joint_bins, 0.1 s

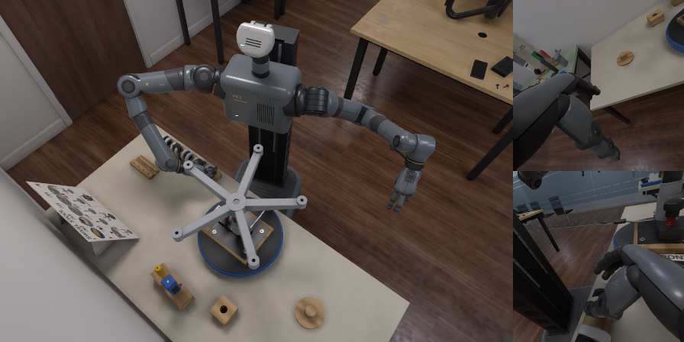R joints 59 83 -104 117 151 -47 -62, 230 -196 112, -71 25 -66, 33 94 0, 52, tips 16 12 123, 27 81 125, 6 81 124, -16 81 121. L joints -38 39 66 122 80 -90 -22, 241 607 324, -1 1 -100, -100 0 1, 96, tips 17 11 122, 29 -103 124, 6 -105 125, -13 -41 67. Torso joints 613. Base. Camera 1021 329 1516, -50 -18 -84, -33 94 -1

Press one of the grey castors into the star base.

123 123 130 123 128 129 126 139 128 128 128 128 128 128 128 128 128 128 128 128 128 128 128 128 128 128 128 255 128 128 128 128 128 128 128 128 128 128 128 128 128 128 128 128
